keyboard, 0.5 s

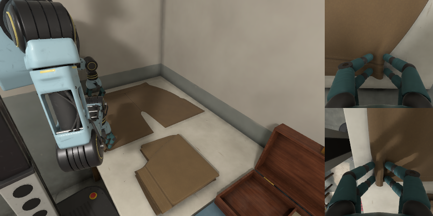R -240 653 621, 1 100 0, 83 -1 56, 20, tips 19 -15 131, 19 21 131, -19 21 131, -19 -15 131. L -379 653 1015, 0 100 0, -83 1 -56, 20, tips 19 16 131, 19 -20 131, -19 -22 130, -19 19 131. Base. Camera 669, 2 57 82, 100 -4 0

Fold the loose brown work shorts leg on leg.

R> d4 f1 w4 x20 thumb 0 8 -1 index 0 -6 0 middle 0 -5 0 ring 0 8 -1 L> d5 w3 x8 thumb 0 -8 0 index 0 -3 0
